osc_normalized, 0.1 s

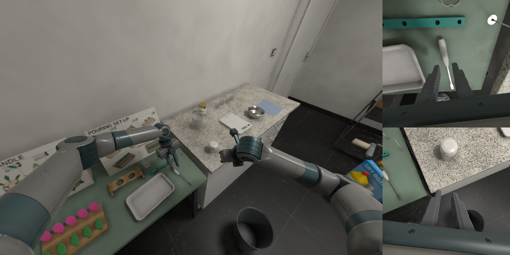R 537 -227 1049, 46 2 -89, 2 -100 -1, 24. L 614 41 912, -23 -19 -95, 63 -77 0, 28. Base. Head -6 41. Camera 141 -9 1638, 75 -7 -66, -10 -100 0

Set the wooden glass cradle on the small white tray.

[0.000, 0.000, 0.000, 0.000, 0.000, 0.000, 0.63, -0.002, 0.044, 0.079, 0.025, -0.026, -0.092, -0.06, 0.000, 0.000, 0.000, 0.000, 0.000]
